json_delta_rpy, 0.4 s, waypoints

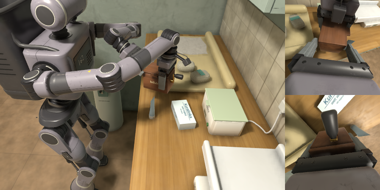R 540 -58 147, 0 0 -100, -37 -93 0, 94. L 442 -20 191, 79 -32 -53, -37 -93 0, 94. Camera 507 -830 708, -8 76 -65, 99 10 0

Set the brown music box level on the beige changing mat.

{"right": {"position": {"x": -0.3, "y": 0.0, "z": 2.0}, "rotation": {"roll": 0.1, "pitch": 0.2, "yaw": 0.0}, "grip": 0.57}, "left": {"position": {"x": 35.2, "y": -13.7, "z": -23.3}, "rotation": {"roll": 0.5, "pitch": 0.0, "yaw": 0.4}}}
